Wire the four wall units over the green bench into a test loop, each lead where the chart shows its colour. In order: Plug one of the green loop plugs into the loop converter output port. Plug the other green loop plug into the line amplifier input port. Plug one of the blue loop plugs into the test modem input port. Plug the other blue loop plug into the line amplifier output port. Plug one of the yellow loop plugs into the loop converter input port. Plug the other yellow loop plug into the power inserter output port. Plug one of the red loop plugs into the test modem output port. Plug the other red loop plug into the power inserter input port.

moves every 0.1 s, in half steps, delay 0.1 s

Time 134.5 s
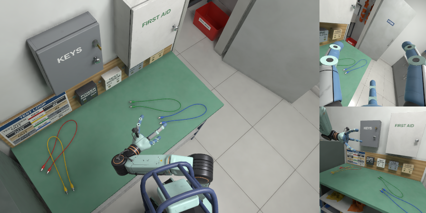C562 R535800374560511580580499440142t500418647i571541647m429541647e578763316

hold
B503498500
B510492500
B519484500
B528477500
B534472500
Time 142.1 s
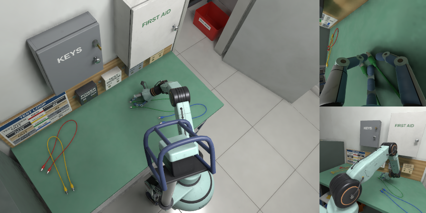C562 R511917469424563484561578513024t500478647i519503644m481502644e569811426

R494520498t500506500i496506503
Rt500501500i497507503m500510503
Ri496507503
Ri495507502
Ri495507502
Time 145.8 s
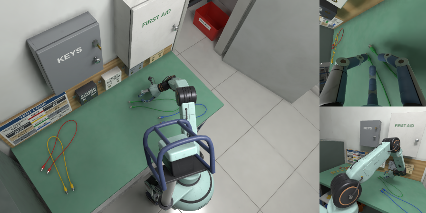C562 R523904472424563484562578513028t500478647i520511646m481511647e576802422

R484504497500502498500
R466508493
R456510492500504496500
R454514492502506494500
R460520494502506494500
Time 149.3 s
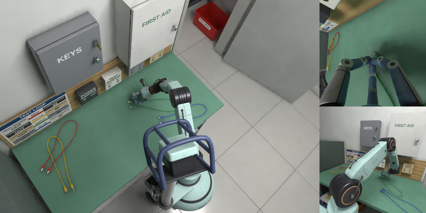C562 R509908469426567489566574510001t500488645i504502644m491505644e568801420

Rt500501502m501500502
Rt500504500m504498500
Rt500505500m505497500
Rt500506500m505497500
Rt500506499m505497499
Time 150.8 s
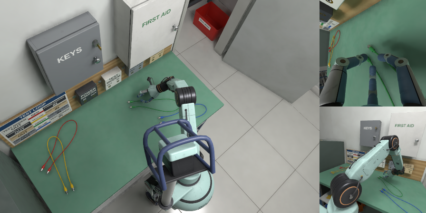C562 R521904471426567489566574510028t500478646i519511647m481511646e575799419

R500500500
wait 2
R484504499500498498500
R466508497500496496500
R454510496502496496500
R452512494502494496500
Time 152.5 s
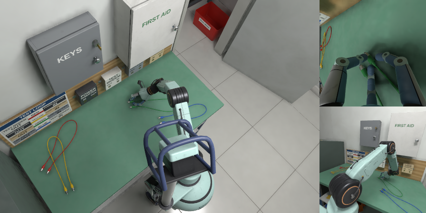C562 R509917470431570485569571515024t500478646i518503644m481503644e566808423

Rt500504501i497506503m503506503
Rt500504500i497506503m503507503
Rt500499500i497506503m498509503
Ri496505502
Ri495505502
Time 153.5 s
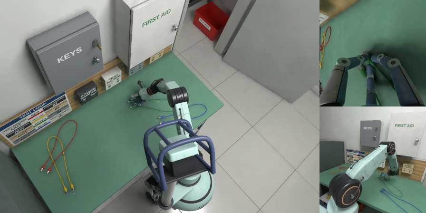C562 R508917470431570485569571515014t500479647i509498646m484501643e566809423

R496508498i494503497
R496498498t500506498
R498482498t500504499
R498468500i496499499m505503500
R500460500t500502500i495499498m505500499
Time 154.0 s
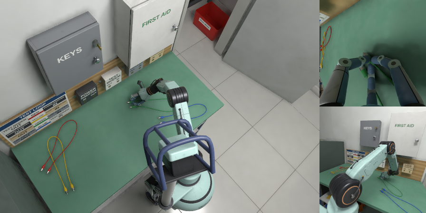C562 R508915470431571485569571515006t500486644i505502644m488505644e566806422

R500464500t500503499i496499498m504499498
R500472500t500504499i495499498m504498498
R500480500t500501502i501501503m500501503
R500490500m499501503
Rt500501502i501501503m500501503
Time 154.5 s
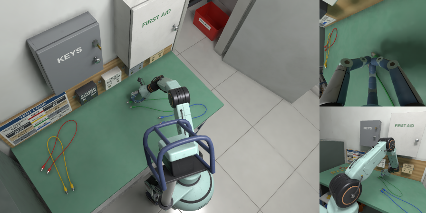C562 R508907470431571485569571515003t500487646i503502645m489506645e567802419

Rt500504500m503498500
Rt500505500m504498500
R502500500t500497500i508504500m498501500
R516500503t500488500i515509500m490506500
R532498507
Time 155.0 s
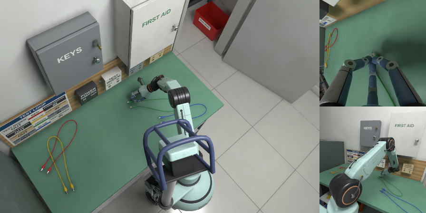C562 R508907470431571485569571515005t500488647i507504647m490506647e567802419

R542498508i510506500
R542498508
R532498507
R522498505
R512500504
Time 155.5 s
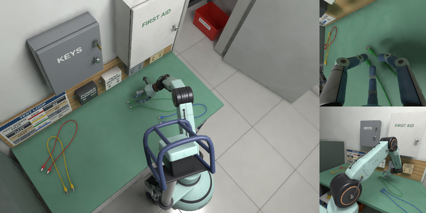C562 R518906472431571485569571515029t500478647i519511647m481511647e572801420

hold
R502500500
hold
R500500500
hold
R498500500
R486504495500500502500
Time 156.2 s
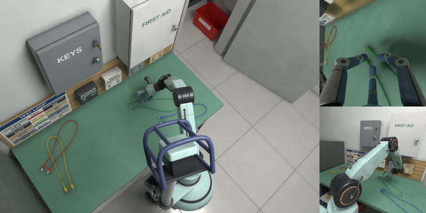C562 R519906472431571485569571515029t500478647i519511647m480511647e572801420

R470508489500500504500
R457512486498500506500
R451516484498502508500
R457522486498502510500
R466528489498502508500
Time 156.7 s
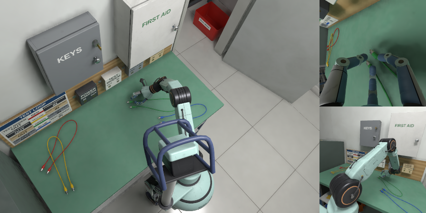C562 R508910468427566485565575514029t500478647i519511647m480511647e568804421

R478530495498502506500
R488532496
R498530498
R500530500
R500534500
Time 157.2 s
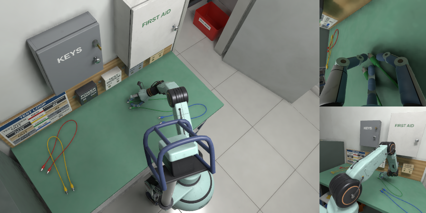C562 R506917468424564485562577513025t500478647i519504645m481504645e566810424

R496536498t500506500i497505502m504505502
R494532498i497508503
Rt500501500i497510504m505510504
Ri496510504m506510503
Ri495510504m506510503
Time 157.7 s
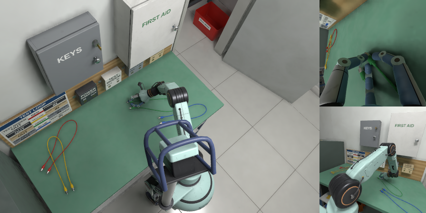C562 R506918468424563485562577513021t500478648i516496643m484496644e566811425

Ri495510503m506510503
Ri499512503m506510503
Rt500505498i496511501m504511501
Rt500508497i492509500m508509499
hold
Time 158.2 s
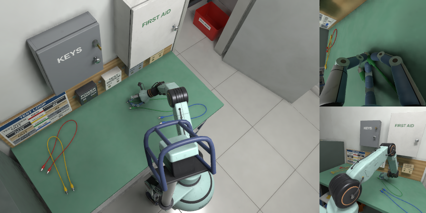C562 R506919468424563485562578513019t500477647i514495643m487494643e566811425

hold
R494514496t500508497i492508499
R494502496t500509497i491508499m509508499
R494488496t500509497i489506498m510506498
R496472498500498498500t500508497i489503497m511503497
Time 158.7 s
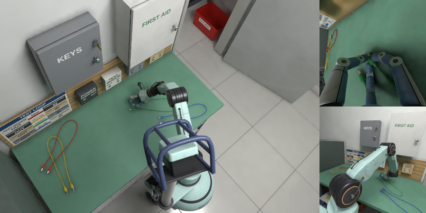C562 R505917468425564485563577513011t500485645i514502645m488501645e566810424

R498464498i487499494m512498494
R500466500i488499495m511499495
R502478500
R502482502
R500490500
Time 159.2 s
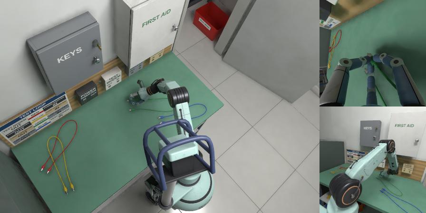C562 R505910468425564485563577513010t500487644i513502645m487501645e566805421

Rm512499495
hold
hold
R504482504500508500500
R512462510498514498500
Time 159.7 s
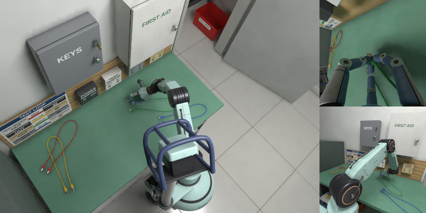C562 R505908468425564486563577512010t500487644i513502645m487502646e567803420

R527452519498522496500
R539452530500526496500
R556456544500530496500
R570458557500536498500i489498495
R577466563500536498500
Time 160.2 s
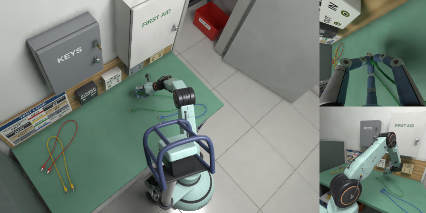C562 R518896478425566505566575494010t500487644i513502645m487502646e574793414

R579470569500536498500
R577478569500532498500
R579482569502532498500
R579484571502532500500
R579484573504532500500
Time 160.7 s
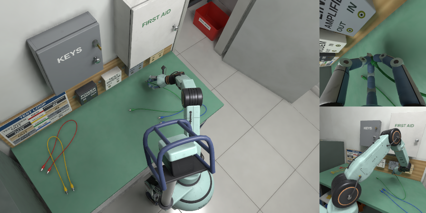C562 R539889498431567528562574474010t500487644i513502645m487502646e582791414

R577488575504530500500
R573490575504528502500
R569494579504530502500
R565494583506530502500
R555496584506528504500
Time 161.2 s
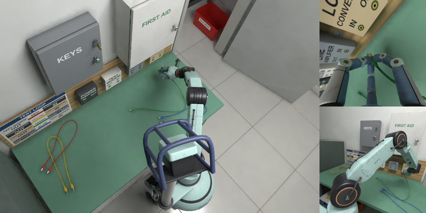C562 R559887520441565548552576461010t500487644i513502645m487502646e589796419

R543498582506526506500
R523502573504522506500
R504504560504516506500
R492504542504510506500m512499494
R489504524502508504500
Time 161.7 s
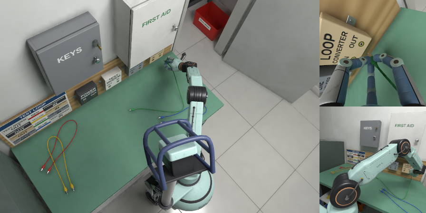C562 R565887538447560560540580456010t500487644i513502645m487502646e591806426

R492504510
R496502504
hold
Rm512500495
R498500500
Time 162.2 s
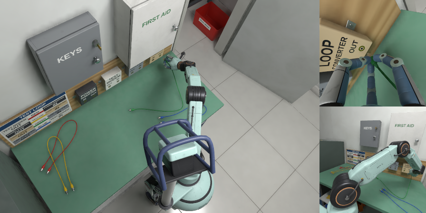C562 R564887540448559561539581455010t500487644i513502645m488502645e591807427

hold
Rm512499495
hold
R498498502i488498494m513499494
R492498504t500502499
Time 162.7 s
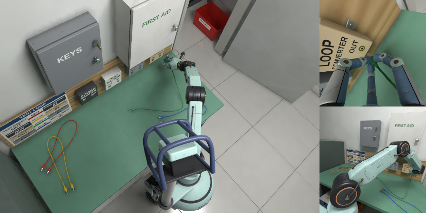C562 R564887540448559561539581455010t500487643i513502645m488502645e590807427

R490498506i487497494
R488498506500502500500m514498494
R488498506t500501500
R490496506
R492498506
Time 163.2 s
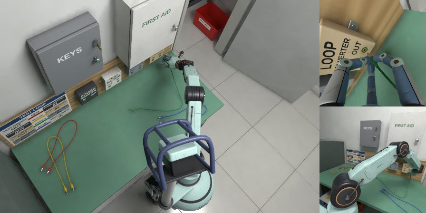C562 R561886542448559562538581455009t500488643i513502645m488502646e589808427

R492498508
R490500508
R492500508
R492500508i487498494m514498493
R492500508
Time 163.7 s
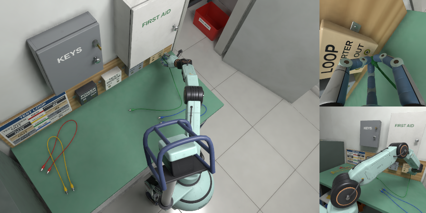C562 R559886544448559562538581455009t500488644i513502645m488502646e588810428

R494500506
R496500504
hold
R496500502
R496500502
hold
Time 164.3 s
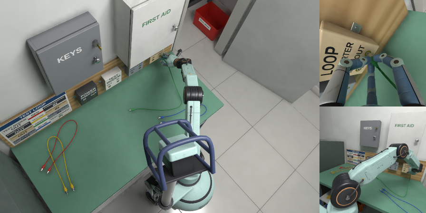C562 R558886545448559562538581455009t500488643i513503645m488502645e588810429

hold
R494500504t500502499i485496493m515497492
R492500508m516497492
R490502508i485496492
R488502508
hold
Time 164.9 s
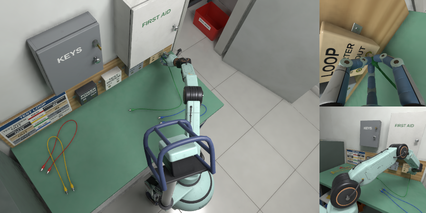C562 R558886546448559562538581455008t500489643i513503645m488503645e588811429

Ri485495493
hold
R492502506498500500500i489496495m512497494
Rt499500500i496499498m504499498
R492502506500500500500t500499500i501500500m499500500
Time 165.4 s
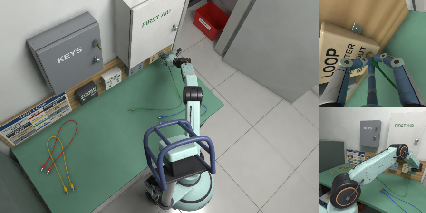C562 R557886546448560561538580454009t500489643i514504645m488503645e587811429

Rt500496500i502501500m497501500
Rt500494500i504503500m496503500
Rt500493502i506507501m492508501
Rt500493503i506508501
Rt500494503i504506501
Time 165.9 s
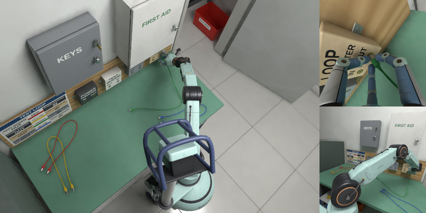C562 R556886546448560561538580454026t500481645i520510646m480510646e587812429

R500502500502500502500t500495502i501503501m498503501
R504504496510500510500
R508508492521498517500
R512508492525498521500
R512508494523500521500
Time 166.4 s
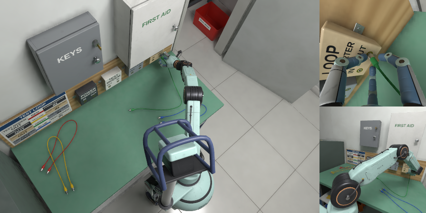C562 R557887545442546567530589465031t500477646i520512647m479512647e589812430

R508504498517500513500
hold
R500502500
hold
hold
hold
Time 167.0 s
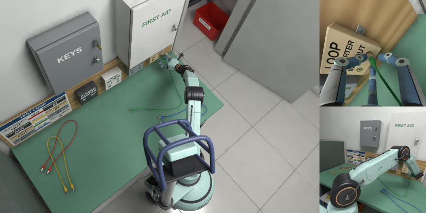C562 R558888545440538570524593471031t500477646i520512647m479512647e590814430

R498502498
R498504496t500504500i496497500m505498500
hold
Rt500504500i496497500m505497500
R500500500t500504501i495497500m505497500
Rt500504501i495498500m505497500
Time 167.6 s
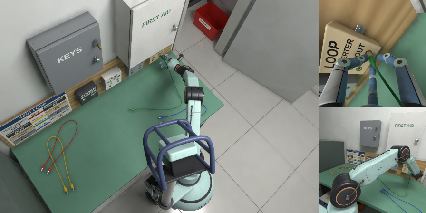C562 R558888544440538570524593471022t500481646i516509647m484509647e590814430

Rt500505500i495498500m505497500
Rt500501500i495497500m505497500
Ri499499499m503498499
Rt500508497i492495495m509495495
Rt500515493i484491490m516491490
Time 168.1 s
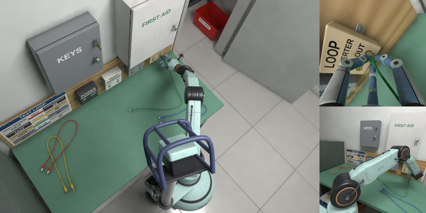C562 R558888544440538570524593471014t500483647i513507647m488507648e590814430

Rt500520489i478488485m521488485
Rt500518490
hold
hold
R500498502t500523486i472484478m528484478
R500494504t500525485i470483476m530483476
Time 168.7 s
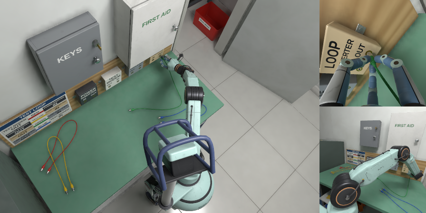C562 R558888545439537570524593471010t500486646i511506646m489506646e590814430

R496494506m530483475
R492498508t500524485i470483475
R490500510
R486500513
R487500515
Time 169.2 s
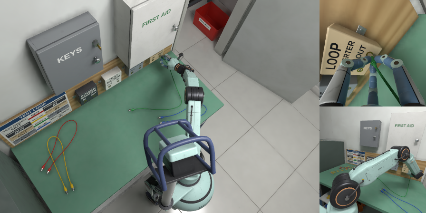C562 R558887545440538570524593471009t500488645i511507646m490507646e590814431

R487498515
R488502512
R490504508
R488504508
R486502507
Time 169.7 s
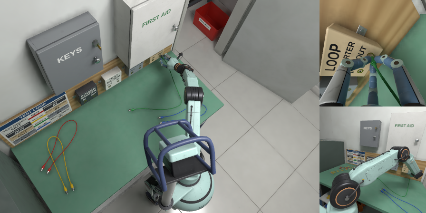C562 R557887546440538570524593471009t500488645i511507646m490507646e590815431

R488500508
R490502508
R496500504
R500498502
R502498500
R502498498
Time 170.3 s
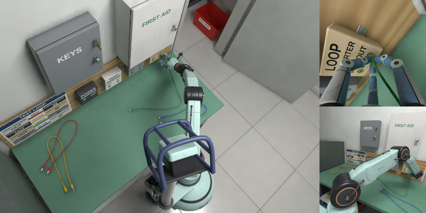C562 R557887546440538570524593471009t500488645i511507646m490507646e590814431

R502498498
hold
hold
hold
R500498500t500513493i483491490m516490490
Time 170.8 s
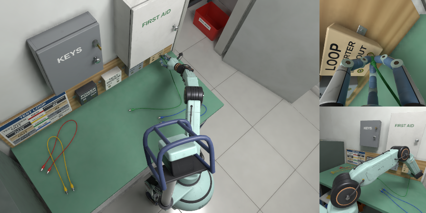C562 R557887546439538570524593471009t500488646i511507646m490506646e590814431

R498500502t500501500i499500500m501500500
Rt500498500i502501500m498501500
R498498502t500496500i503502500m497502500
R502492498t500490500i508504500m491505500
R508482492500502500500t500489500i509505500m490505500
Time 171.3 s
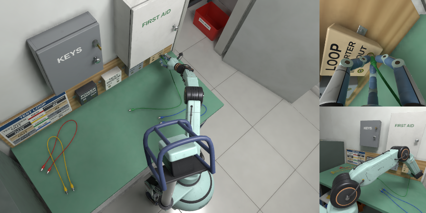C562 R557887546440538570524593471016t500484646i514509646m487509646e590814430

R515474483t500493500
R519468475498504500500i503502500m496501500
R527466467496506498500m499500500
R532464461496506498500i500499500
R532468461496504500500
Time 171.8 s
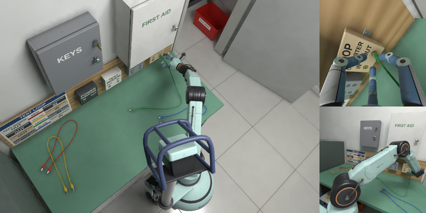C562 R563879540443539572524592469034t500476646i522513646m478513646e591802424

R529474467496504500500
R521484475496504500500
R515490483
R510492490498502500500
R504496494
